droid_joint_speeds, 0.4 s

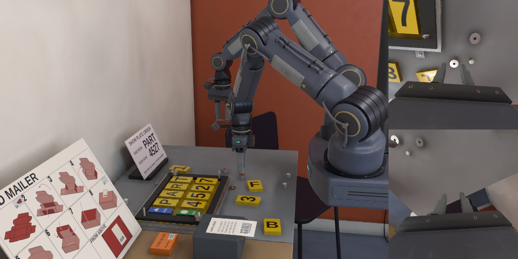R joints -5 38 -28 89 -3 50 99, 503 -339 957, 0 0 -100, 92 -40 0, 32. L joints -35 68 6 88 -33 41 65, 401 -115 845, -1 0 -100, -2 -100 0, 35. Torso joints 574. Base. Camera 203 1341 1413, 23 -93 -28, -97 -23 -4

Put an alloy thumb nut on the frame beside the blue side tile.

[0.00, 0.00, 0.00, 0.00, 0.00, 0.00, 0.00, 0.71, -0.02, 0.07, -0.03, -0.04, 0.00, -0.03, 0.04, 0.69, 0.000, 0.000, 0.000, 0.000]
